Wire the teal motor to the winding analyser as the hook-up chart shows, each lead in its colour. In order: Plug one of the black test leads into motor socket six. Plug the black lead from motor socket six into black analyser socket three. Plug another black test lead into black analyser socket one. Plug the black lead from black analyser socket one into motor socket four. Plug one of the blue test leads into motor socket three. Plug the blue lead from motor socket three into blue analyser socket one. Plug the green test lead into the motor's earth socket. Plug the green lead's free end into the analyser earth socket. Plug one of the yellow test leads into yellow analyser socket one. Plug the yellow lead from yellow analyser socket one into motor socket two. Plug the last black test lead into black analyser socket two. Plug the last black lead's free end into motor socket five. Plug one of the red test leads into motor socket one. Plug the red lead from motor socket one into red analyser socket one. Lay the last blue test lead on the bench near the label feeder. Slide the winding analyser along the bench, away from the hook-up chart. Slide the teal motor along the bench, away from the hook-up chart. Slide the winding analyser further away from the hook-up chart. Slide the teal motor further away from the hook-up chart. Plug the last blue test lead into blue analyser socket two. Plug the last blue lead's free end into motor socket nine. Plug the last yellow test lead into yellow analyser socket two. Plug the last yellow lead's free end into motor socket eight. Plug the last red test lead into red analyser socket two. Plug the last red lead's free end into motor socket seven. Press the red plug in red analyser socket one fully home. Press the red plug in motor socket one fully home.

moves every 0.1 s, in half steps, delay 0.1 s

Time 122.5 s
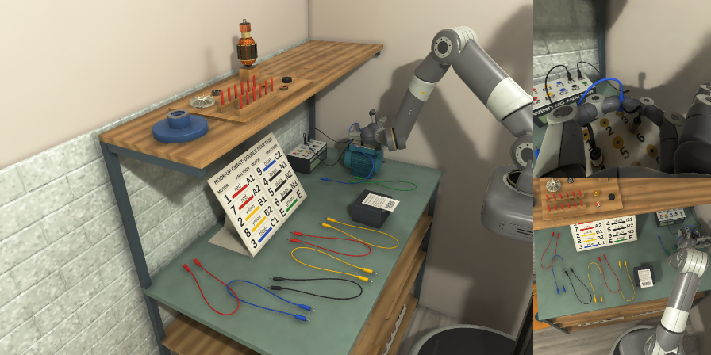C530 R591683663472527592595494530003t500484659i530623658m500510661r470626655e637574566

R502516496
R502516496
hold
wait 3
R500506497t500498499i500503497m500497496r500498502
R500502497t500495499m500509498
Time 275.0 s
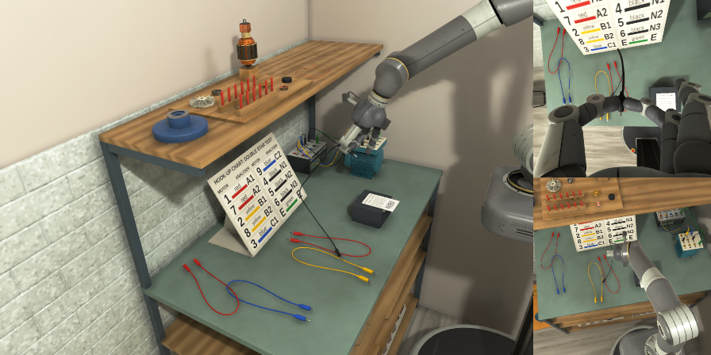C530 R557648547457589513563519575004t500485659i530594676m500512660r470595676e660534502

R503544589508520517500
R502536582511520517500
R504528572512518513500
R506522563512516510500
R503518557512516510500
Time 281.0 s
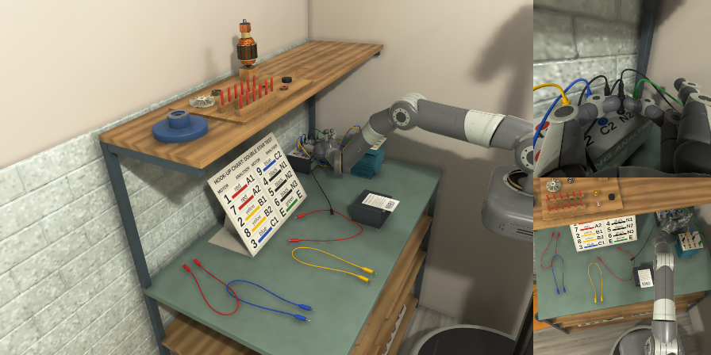C530 R544701684468506595595500532003t500485659i530594676m500512661r470595676e609625566

R501490499
R501478499
R501472499t500519487m500472480
R501482499
R499496499
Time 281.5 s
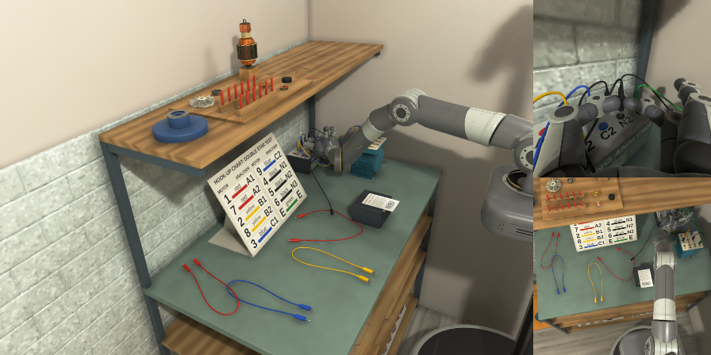C530 R544697683469507595595500532003t500485659i530594676m500512661r470595676e609620566

hold
hold
R502502496
R500504494
R499506499
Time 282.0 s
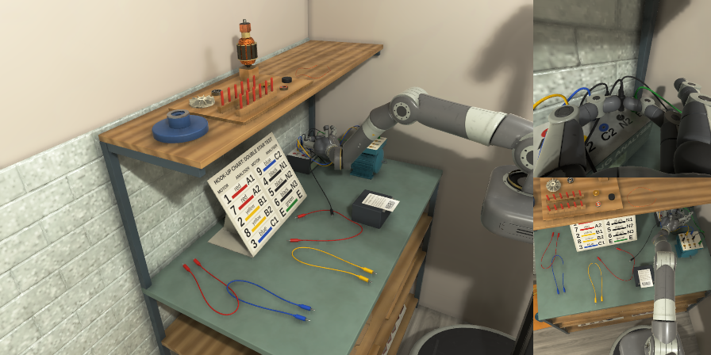C530 R544697683469507595595500532003t500485659i530594676m500512662r470595676e609620566

R498508504
R498510507
R498508507
R500508500
R503510494
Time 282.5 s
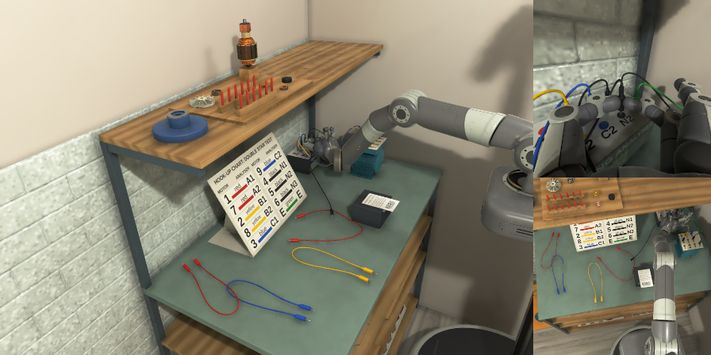C530 R544699684469507595595500531003t500485659i530594676m500512661r470595676e609623566

R502512496
R502512496
R502512496
R500514497
hold
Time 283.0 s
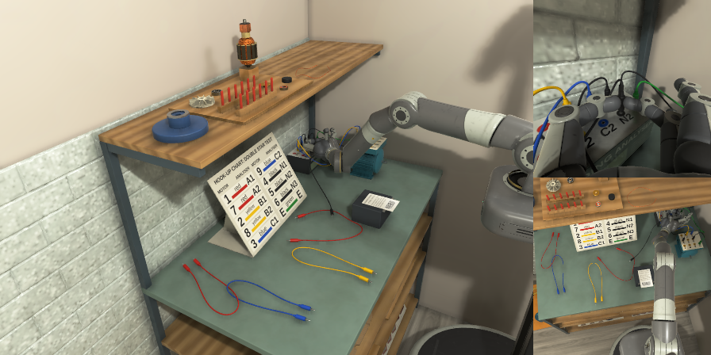C530 R544701684469507595595500532003t500486659i530594676m500512662r470595676e609624566

hold
hold
R502508496499494499500
R503508494499490499500
R500508497500502500500
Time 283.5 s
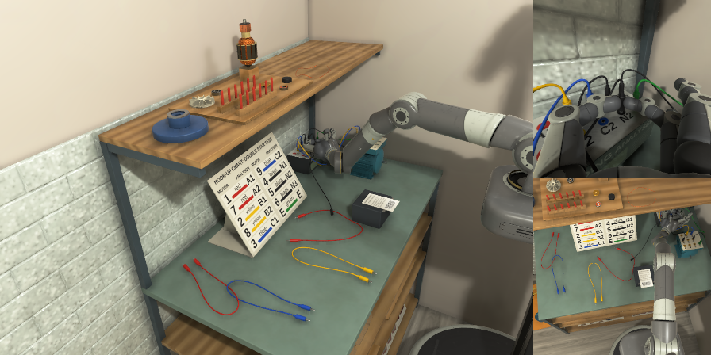C530 R544701683466507594594500534003t500486660i530594676m500512662r470595676e610623567

R499510501500516500500
R499512499497510500500
R502512496497496500500
hold
hold
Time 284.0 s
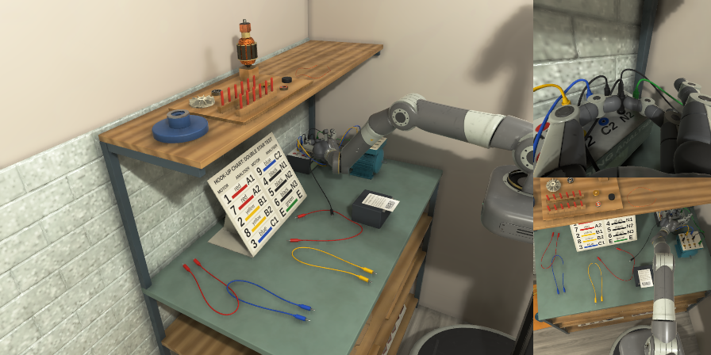C530 R544701683469506595595500531003t500486660i530594676m500512662r470595676e609625566

hold
R501506499t500517488i500503499m500474481r500502499
R501500499t500509493i500514493m500485489r500513493
R500498500t500498497i500519489m500500496r500521488
R500494500t500495498i500521487m500505498r500523486
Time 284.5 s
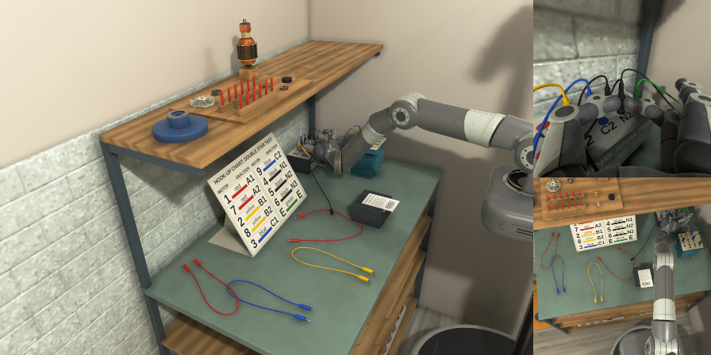C530 R544701683469507595595500531003t500486659i530602673m500512662r470602673e609624566

R500476503t500494499i500518487m500506498r500519487
R497458506i500512490m500506500
R498468504t500498500i500507494m500503500
hold
Rm500500501r500502498
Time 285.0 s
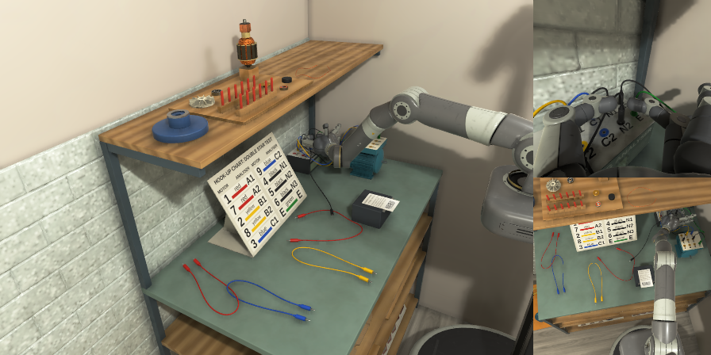C530 R544695684469507595595500531015t500480658i530624657m500518659r470623659e609619566

hold
Rt500505500m500497500
Rm500495500
Rm500495500
Rt500504500m500495500
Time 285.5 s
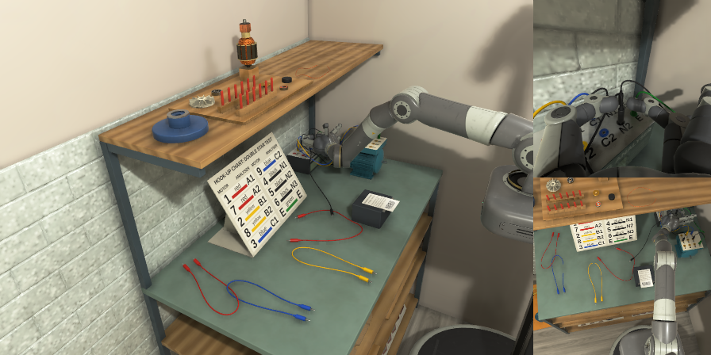C530 R544695684469507595595500531008t500484657i530625657m500515660r470622659e609619566

Rm500495500
Rt500503500m500495500
Rt500504500m500495500
Rt500504500
Rt500504500m500495500
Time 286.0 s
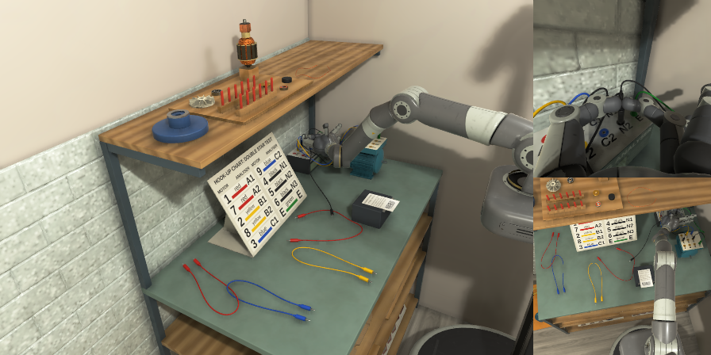C530 R544695684469507595595500531000t500487658i530625657m500509660r470622659e609619566

R500510500t500505500m500494499
R500520500t500502499m500497499
R501526499t500507495i500497503m500488492r500501499
R503530497t500506496i500493506m500490494r500499501
R501530499t500506496r500498501
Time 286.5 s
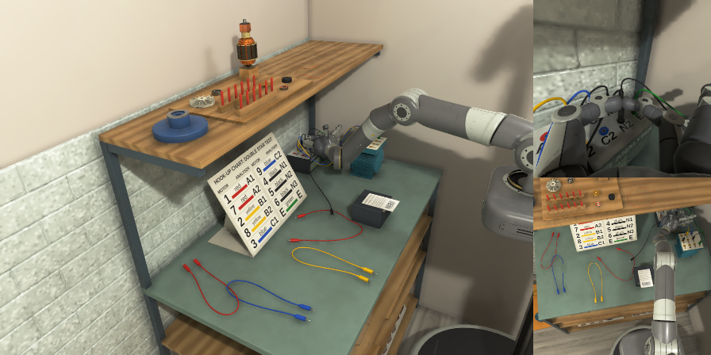C530 R544697684469506595595500531000t500488659i530624658m500509662r470621660e609622566

R502532496i500496503r500498501
R503532494t500507495i500496503m500489493r500499501
Rt500508495i500496503m500488493r500495504
R504524496i500495504m500487492r500494505
R503518497i500496503r500497502
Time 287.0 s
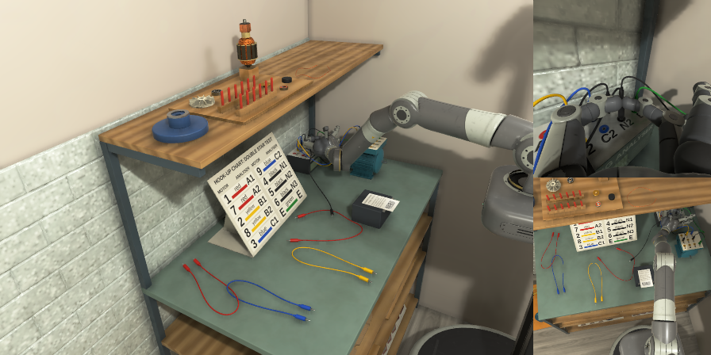C530 R544697684468505595595500532000t500488660i530616664m500509662r470617663e609623566

R501518499t500509494i500496502m500486491r500498501
hold
Rt500510493i500498501m500484490r500496503
Ri500498501r500495503
R501516499t500508495i500499501m500487492r500497502
